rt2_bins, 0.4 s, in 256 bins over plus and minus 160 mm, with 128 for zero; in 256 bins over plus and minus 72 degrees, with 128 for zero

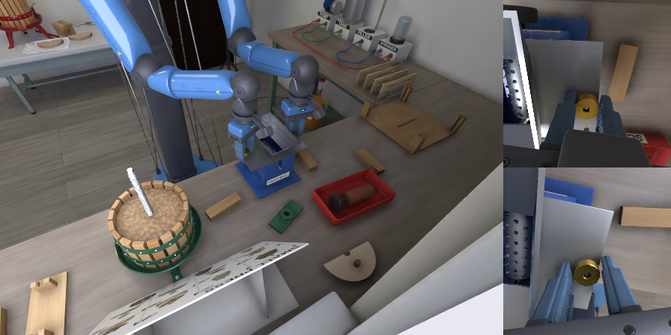R 516 -25 155, -1 0 -100, 19 -98 0, 34. L 553 155 154, 0 0 -100, 34 94 0, 27. Base. Camera 965 -404 718, -50 46 -74, 66 75 2

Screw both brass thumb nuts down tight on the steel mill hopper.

0 128 128 128 128 128 126 254 128 128 128 128 128 126 254 128 128 128
